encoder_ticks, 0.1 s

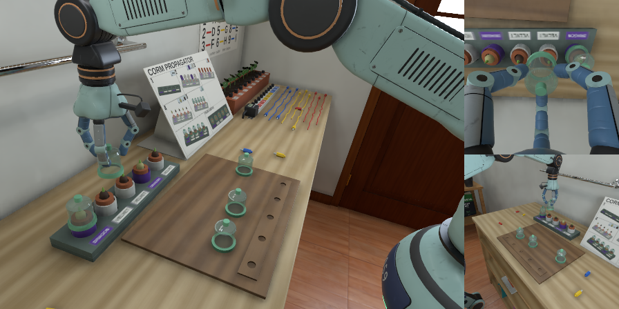R joints -5 56 43 -1 75 -57, 668 60 168, -1 0 -100, 46 89 -1, 39, tips 0 -28 146, 24 13 146, -23 14 146. Torso joints 292. Base. Camera 279 454 481, 26 -83 -49, -93 -35 11
1990,2687,2535,2038,2900,1396,39,0,-28,146,24,13,146,-23,14,146,292,0,0,2048

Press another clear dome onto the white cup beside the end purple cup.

1977,2727,2484,2040,2908,1408,24,0,-13,140,4,2,137,-4,3,136,292,0,0,2048
